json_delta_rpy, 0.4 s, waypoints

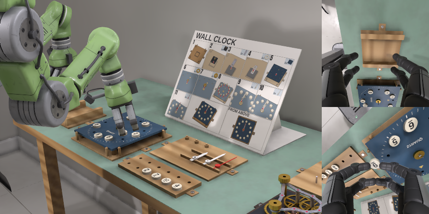R 407 -62 64, 16 -11 -98, 54 84 0, 17, tips 19 -17 132, 18 16 132, -18 6 127, -18 -6 127. L 426 305 93, 0 0 -100, 100 0 0, 80, tips 18 48 147, 18 -48 147, -18 -48 146, -18 48 146. Base. Camera -297 -1075 588, 59 73 -35, 76 -64 -6

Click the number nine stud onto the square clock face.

{"right": {"position": {"x": 32.5, "y": 100.8, "z": 0.0}, "rotation": {"roll": 0.5, "pitch": 0.0, "yaw": 0.1}, "grip": 0.02, "thumb": {"thumb_x": -0.9, "thumb_y": 6.5, "thumb_z": -3.4}, "index": {"index_x": 0.0, "index_y": -10.0, "index_z": -4.5}, "middle": {"middle_x": 0.0, "middle_y": 0.0, "middle_z": 0.5}, "ring": {"ring_x": 0.0, "ring_y": 0.0, "ring_z": 0.5}}, "left": {"position": {"x": -0.6, "y": 0.2, "z": 0.1}, "rotation": {"roll": -0.1, "pitch": 0.0, "yaw": 0.0}, "grip": 0.64, "thumb": {"thumb_x": 0.0, "thumb_y": 0.2, "thumb_z": 0.0}, "index": {"index_x": 0.0, "index_y": -0.3, "index_z": 0.0}, "middle": {"middle_x": 0.0, "middle_y": 0.3, "middle_z": 0.0}, "ring": {"ring_x": 0.0, "ring_y": 0.1, "ring_z": -0.1}}, "base": {"forward": 0.1, "left": -0.1, "turn_left": 0.0}}
